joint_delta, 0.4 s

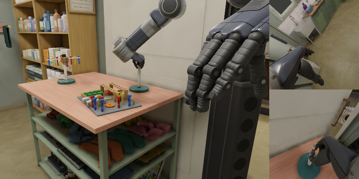R joints 40 51 65 65 -89 -82 119, 79 -694 973, -19 -42 -89, -92 38 2, 7, tips 16 31 124, 16 61 126, 7 45 63, -11 43 56, -22 41 51. L joints -59 -55 116 127 77 -93 -6, 284 405 1130, 0 0 -100, -100 0 0, 96, tips 15 12 123, 21 -106 124, 4 -106 125, -13 -107 122, -28 -104 102. Torso joints 699. Base. Camera 486 626 1215, -26 -92 -28, -96 27 0

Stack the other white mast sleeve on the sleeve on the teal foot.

R490521542498465523502493t501509498i501491498m500500500r500500500l501499501 L501501499500499500499500 B500500500
